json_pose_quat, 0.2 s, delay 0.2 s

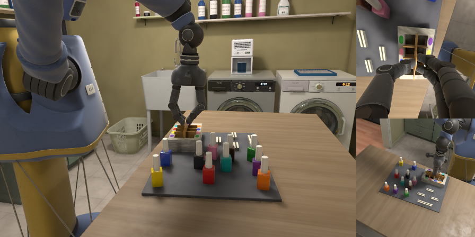R 545 -333 93, -8 -1 -100, -98 16 8, 0, tips 0 -10 176, 15 10 178, -15 10 178. Base. Camera 506 -1176 348, 1 96 -29, 100 -2 -3
{"arm": {"position": [0.545, -0.333, 0.093], "rotation": [0.033, 0.649, -0.760, -0.024], "gripper": 0.000, "thumb": [0.000, -0.010, 0.176], "index": [0.015, 0.010, 0.178], "middle": [-0.015, 0.010, 0.178]}, "base": [0.000, 0.000, 0.000]}

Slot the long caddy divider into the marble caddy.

{"arm": {"position": [0.546, -0.333, 0.080], "rotation": [0.030, 0.649, -0.760, -0.026], "thumb": [0.000, 0.011, 0.166], "index": [0.015, -0.005, 0.171], "middle": [-0.015, -0.006, 0.171]}}
